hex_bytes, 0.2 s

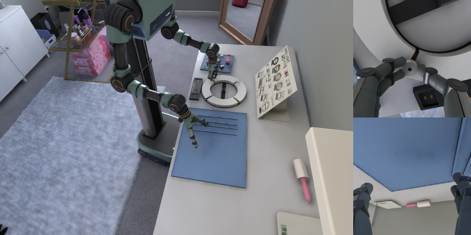R 53 984 684, 49 83 -25, 46 0 89, 126, tips 0 -75 146, 12 74 147, -12 74 147. L 175 1072 1241, 4 100 3, -57 5 -82, 17, tips 0 16 145, 12 -18 147, -12 -18 146. Base. Camera 1121, -6 77 64, 100 8 0

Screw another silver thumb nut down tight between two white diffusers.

8008008008008008000008008008008008008008008008007F08078007D9835D4FFC980080080080080E800800800800800800800
